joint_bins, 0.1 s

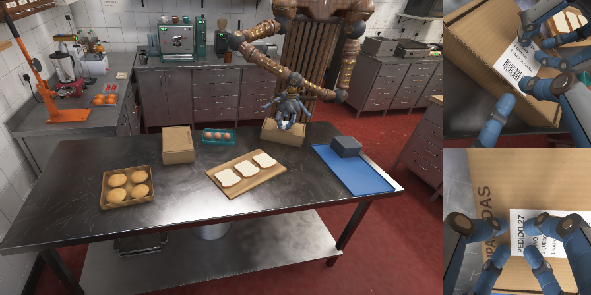R joints 45 85 -112 111 72 -71 -52, 626 -186 976, 8 -2 -100, -54 84 -6, 37, tips 0 -30 181, 25 -2 179, -1 27 178, -27 0 179. L joints 38 12 -110 119 141 87 58, 493 -163 992, 83 -14 -55, 54 -9 84, 14, tips 0 17 179, 144 0 160, 0 -17 179, -146 0 157. Torso joints 475. Base. Camera 1935 -450 1723, -80 -7 -59, -12 99 4

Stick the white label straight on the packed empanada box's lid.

128 128 128 127 129 128 127 46 128 130 128 128 128 128 128 128 128 128 128 128 128 128 128 128 128 128 128 19 128 128 128 128 128 128 128 128 128 128 128 128 128 128 128 128
